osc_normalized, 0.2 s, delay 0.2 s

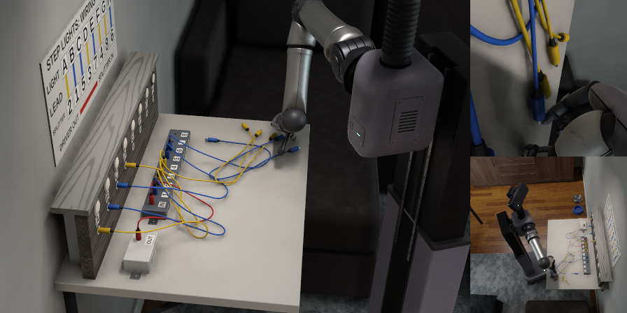R 109 -463 12, -53 -31 -79, 45 -89 6, 15, tips 12 20 104, 13 59 105, 6 36 62, -8 34 55. Base. Camera 782 1289 1213, -23 -79 -57, -96 27 2

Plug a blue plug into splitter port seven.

[0.062, 0.014, 0.000, 0.000, 0.000, 0.000, 0.62, 0.000, 0.000, 0.000, 0.000, 0.000, 0.000, 0.000, 0.000, 0.000, 0.000, 0.000, 0.000, 0.000, 0.000, 0.000]
